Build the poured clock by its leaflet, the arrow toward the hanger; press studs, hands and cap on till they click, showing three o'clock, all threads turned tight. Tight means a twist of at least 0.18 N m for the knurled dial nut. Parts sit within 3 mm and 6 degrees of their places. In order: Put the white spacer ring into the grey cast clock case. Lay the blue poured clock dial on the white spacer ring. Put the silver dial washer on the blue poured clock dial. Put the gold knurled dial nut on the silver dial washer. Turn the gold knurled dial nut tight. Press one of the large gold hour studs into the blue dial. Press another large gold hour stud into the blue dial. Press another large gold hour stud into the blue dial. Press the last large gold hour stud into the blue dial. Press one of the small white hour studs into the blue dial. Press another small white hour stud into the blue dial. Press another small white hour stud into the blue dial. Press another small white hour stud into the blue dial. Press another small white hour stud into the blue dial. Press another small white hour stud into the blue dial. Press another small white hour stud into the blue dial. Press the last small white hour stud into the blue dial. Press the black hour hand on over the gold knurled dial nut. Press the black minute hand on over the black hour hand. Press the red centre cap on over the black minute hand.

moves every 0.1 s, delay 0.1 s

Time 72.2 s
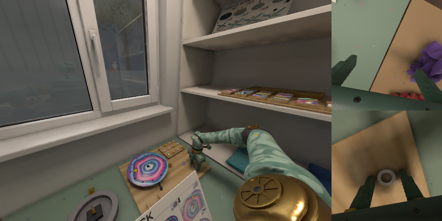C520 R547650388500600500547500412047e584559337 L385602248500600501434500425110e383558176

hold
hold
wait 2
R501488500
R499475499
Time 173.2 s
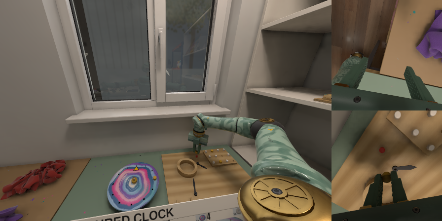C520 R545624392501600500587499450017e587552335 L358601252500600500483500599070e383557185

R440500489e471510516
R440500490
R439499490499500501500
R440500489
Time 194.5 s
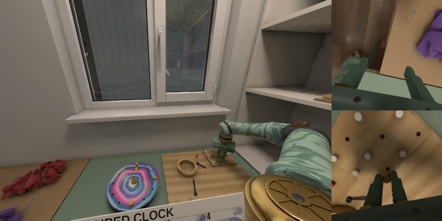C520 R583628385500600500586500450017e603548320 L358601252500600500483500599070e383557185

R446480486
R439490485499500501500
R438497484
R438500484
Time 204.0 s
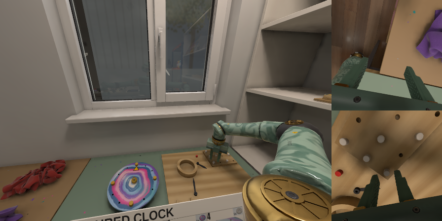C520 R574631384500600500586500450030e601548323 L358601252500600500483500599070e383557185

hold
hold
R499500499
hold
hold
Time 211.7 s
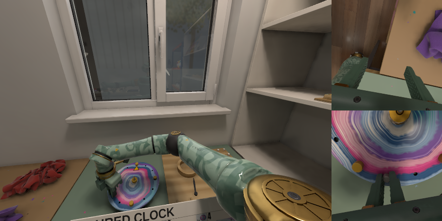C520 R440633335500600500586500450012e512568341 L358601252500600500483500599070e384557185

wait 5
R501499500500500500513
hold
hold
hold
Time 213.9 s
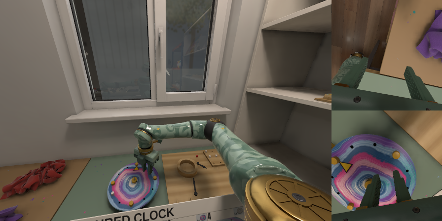C520 R483619355500600500587500450025e555557348 L358601252500600500483500599070e384557185

R555500525
R554499525
R555499525
R555499525
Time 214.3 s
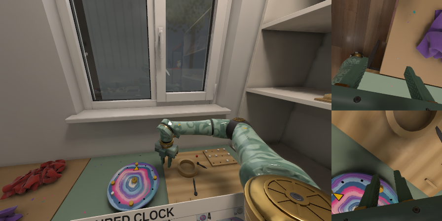C520 R503619365500600500587500450028e570555344 L358601252500600500483500599070e384557185

R555500525
R555500524
R555499524
R555499525
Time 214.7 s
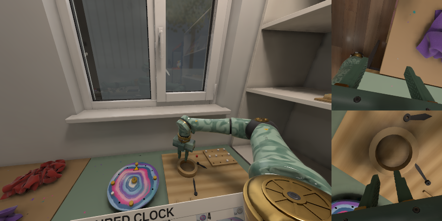C520 R527619375500600500587500450028e585552336 L358601252500600500483500599070e384557185

R555499525
R555499525
R554501524
R554506524
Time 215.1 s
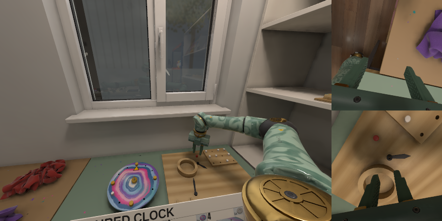C520 R553619387500600499587500450028e594549330 L358601252500600500483500599070e383557185

R549514521
R541523518501501499500
R530524514
R519519509501500499500
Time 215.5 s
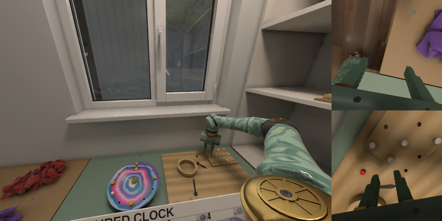C520 R570628395500600499586500449028e593550330 L358601252500600500483500599070e383557185

R510512504
hold
hold
hold
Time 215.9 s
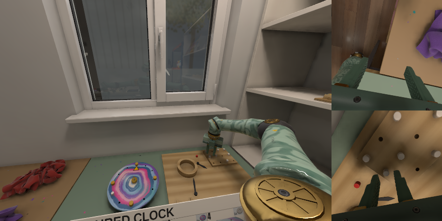C520 R573631396500600500586500449028e592550331 L358601252500600500483500599070e383557185

hold
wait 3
R499500500
hold
hold
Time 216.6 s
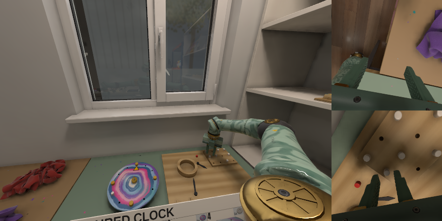C520 R572631396500600500586500449028e592550331 L358601252500600500483500599070e384557185

hold
R500505499
R500511499
R500514500
R501512500
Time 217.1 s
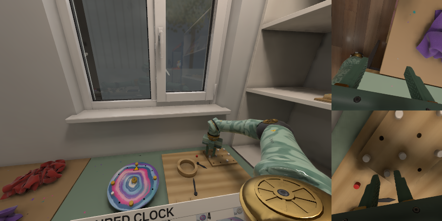C520 R572634396500600500586500450028e591551332 L358601252500600500483500599070e383557185

R501507500
hold
hold
R500499499500500500479
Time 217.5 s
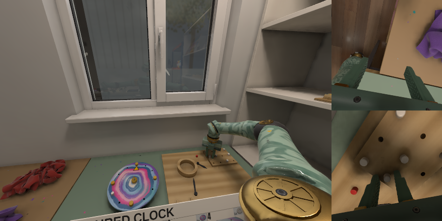C520 R572637396500600500586500449028e590552333 L358601252500600500483500599070e383557185

hold
hold
hold
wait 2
R500488500
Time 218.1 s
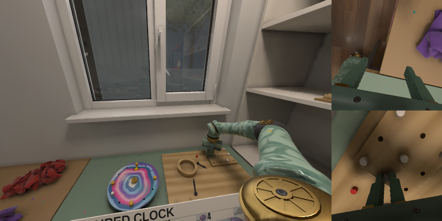C520 R572637396500600500586500449012e590552332 L358601252500600500483500599070e383557185

R498476499
R488467496
R475466493
R459471490
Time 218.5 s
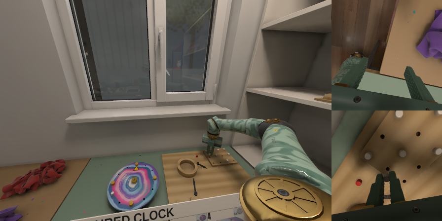C520 R569626395500600500586500450012e593549330 L358600252500600500483500599070e383557185

R447480486499500501500
R441490484
R440497484
R439500484
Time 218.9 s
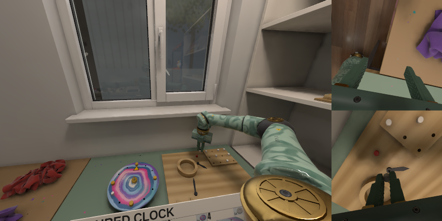C520 R547619390500600500586500449012e589550334 L358601252500600500483500599070e383557185

R439500484
R439500484
R439500484e466509518
R439500484e463508517
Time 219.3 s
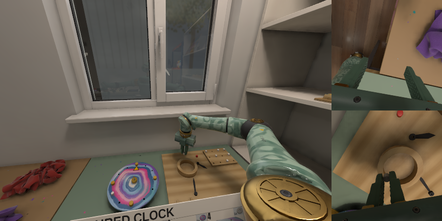C520 R521619383500600500586500449012e577555341 L358601252500600500483500599070e384557185

R439499484e460508516
R440500484e457508514
R440500484
R440500484
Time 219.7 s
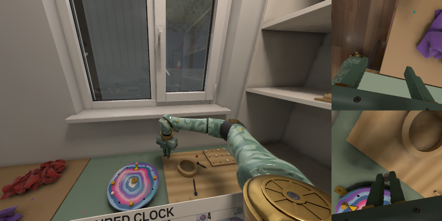C520 R498619377501600500586500449012e563557346 L358601252500600500483500599070e384557185

R440500484
R440500484
R440500484500500501500
R440500483
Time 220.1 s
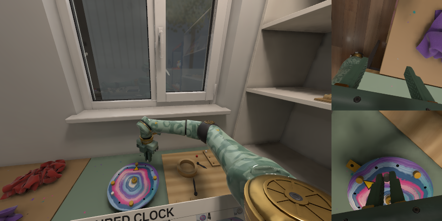C520 R469619370501600500586499449012e535561348 L358601252500600500483500599070e384557185

R442502484
R446508486
R452514488
R465515491
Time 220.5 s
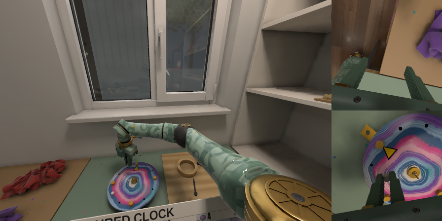C520 R448621364501600499586499449012e517562344 L358601252500600500483500599070e384557185

R478512494
R490507498
hold
hold
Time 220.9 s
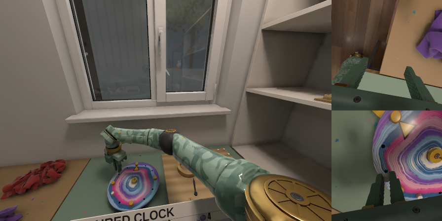C520 R436626361500600500586500449012e505565339 L358601252500600500483500599070e384557185

hold
hold
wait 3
R501504499
R500508499
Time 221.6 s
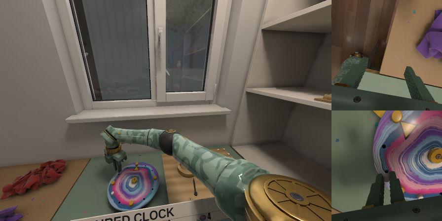C520 R436626361500600500586500449012e505565339 L358601252500600500483500599070e384557185

R500510500
R500508500
R500506500
R501505500
